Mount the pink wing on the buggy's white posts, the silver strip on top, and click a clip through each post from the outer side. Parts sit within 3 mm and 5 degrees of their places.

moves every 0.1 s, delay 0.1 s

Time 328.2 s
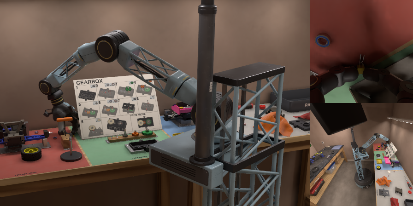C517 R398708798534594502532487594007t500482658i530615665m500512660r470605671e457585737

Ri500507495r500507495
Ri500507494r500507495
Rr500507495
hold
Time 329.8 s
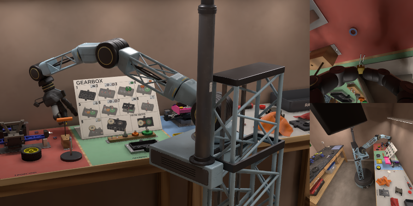C517 R390690796540591489505510599007t500482658i530623659m500512660r470616663e456593744

R498488496497493500500
R499493498498495500500
R499495499499497500500
R500496499499498500500
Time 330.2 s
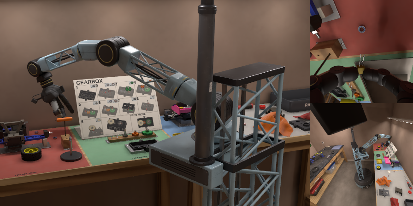C517 R389685795540591489495514599007t500482658i530623659m500512660r470616663e457591744

hold
R501500500500500500500
hold
hold
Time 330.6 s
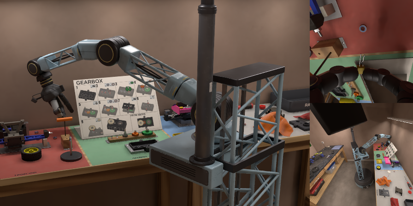C517 R389684795540591489494514599007t500482658i530623659m500512660r470616663e457591743

R500499500
Re503503502
Re503507502
Re503510500
Re502511499
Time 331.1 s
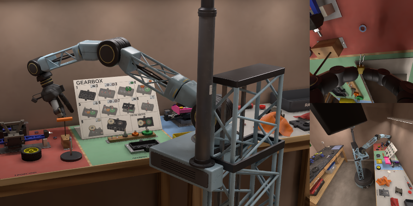C517 R389684795540591489494514599007t500482658i530623659m500512660r470616663e458593744

Re502512498
Re502513498
Re502514499
Re502513499
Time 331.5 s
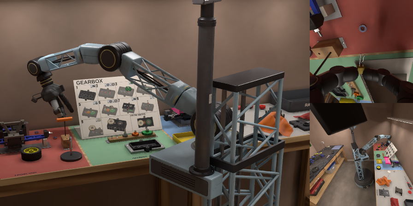C517 R389684795540591489494514599007t500482658i530623659m500512660r470616663e459597743

R500500500e502512499
Re501510500
R500501500
hold
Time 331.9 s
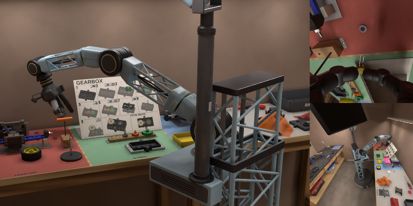C517 R389684795540591489494514599007t500482658i530623659m500512660r470616663e460602743

hold
R500491497500496501500
R500481493500492502500
R501474489500489504500
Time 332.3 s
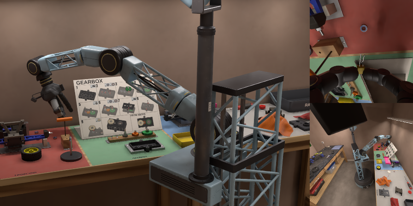C517 R389680793539592491488514598007t500482658i530623659m500512660r470616663e461598741

R502474487501489505500
R505471484502489506500
R507470480503489507500
R510473477504491509500
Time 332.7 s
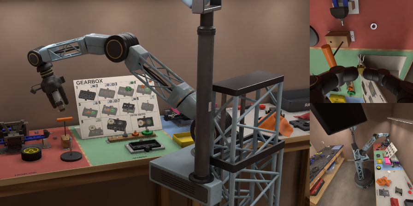C517 R390670788533594499473511596007t500482658i530623659m500512660r470616663e466585736

R512478476504493510500
R516481476504495510500
R519485476504498510500
R522488476504500510500
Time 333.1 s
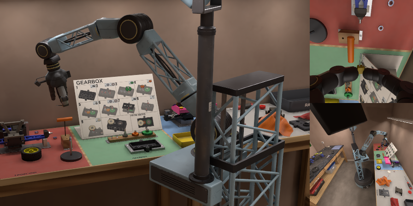C517 R395661778519598507463500593007t500482658i530623659m500513660r470616663e481564725

R525490477505501511500
R529492478505502511500
R533493478505503511500
R538495481506505510500
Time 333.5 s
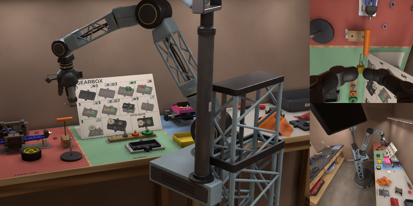C517 R408657767502599516467485593007t500482658i530623659m500513660r470616663e505544711

R545497484506506510500
R550498487506506509500
R557498492506507508500
R562499498507508507500
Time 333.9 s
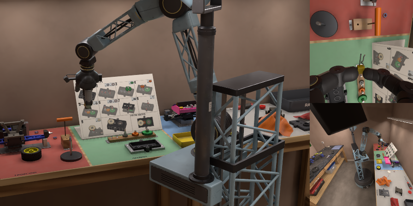C517 R429656761490596526479472594007t500482658i530623659m500512660r470616663e528534698

R566500504506508505500
R567500509505508502500
R566501515504508500500
R565501519503507499500
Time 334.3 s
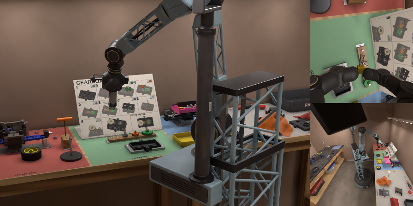C517 R454656764487593535490464593007t500482658i530623659m500512660r470616663e545531691

R565500522502507498500
R563500525501506497500
R562500527500505496500
R561500529499505495500
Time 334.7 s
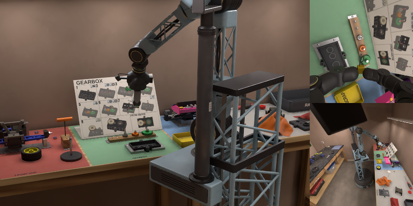C517 R482656773492592538498462593007t500482658i530623659m500512660r470616663e560530684

R561500531499505495500
R560500533498505494500
R559499535497505494500
R558499536497504493500
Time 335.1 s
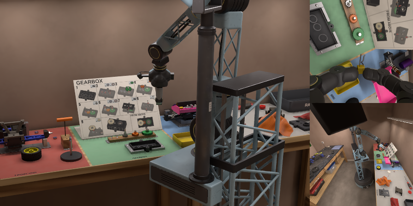C517 R508657786500594535502465594007t500483658i530623659m500513660r470616663e566531681

R558500537496503493500
R557501539495503493500
R556502541495504492500
R555503542495504491500
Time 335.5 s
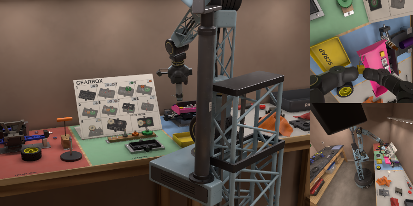C517 R533657801509595528504471596007t500483658i530623659m500513660r470616663e561530687

R553504543494503491500
R550506545493502491500
R543510545494502491500
R535514542494502491500
